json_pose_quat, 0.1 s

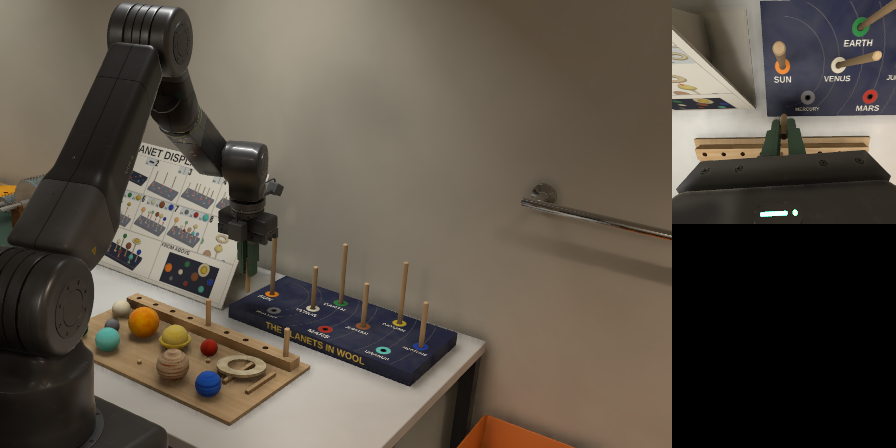R 678 130 116, 8 1 -100, 4 -100 0, 9. Base. Camera -483 -713 731, 82 46 -34, 51 -86 7
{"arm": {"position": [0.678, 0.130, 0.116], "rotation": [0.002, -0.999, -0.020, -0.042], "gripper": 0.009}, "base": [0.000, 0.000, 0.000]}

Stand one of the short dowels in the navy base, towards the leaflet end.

{"arm": {"position": [0.697, 0.093, 0.107], "rotation": [-0.001, -0.999, -0.011, -0.043], "gripper": 0.000}}
